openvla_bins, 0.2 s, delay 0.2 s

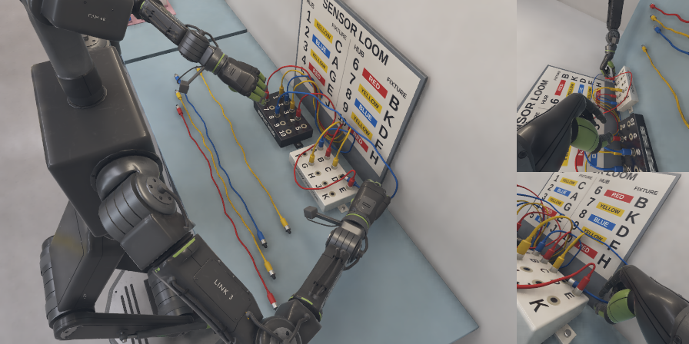R 285 55 1026, 33 -4 94, 46 -87 -19, 3, tips 15 34 124, 16 60 125, 6 43 74, -10 40 66, -21 39 59. L 1 -199 1084, 53 32 78, -65 -44 62, 9, tips 15 -30 125, 16 -64 125, 6 -44 75, -10 -40 66, -21 -39 59. Base. Camera 896, 0 -61 -79

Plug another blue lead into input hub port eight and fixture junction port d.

128 128 128 128 128 128 0 128 129 129 128 127 129 128 128 128 128 128 128 128 128 128 133 138 123 108 112 119 24 128 128 128 128 128 128 128 128 128 128 128 128 128 128 128 128 128 128
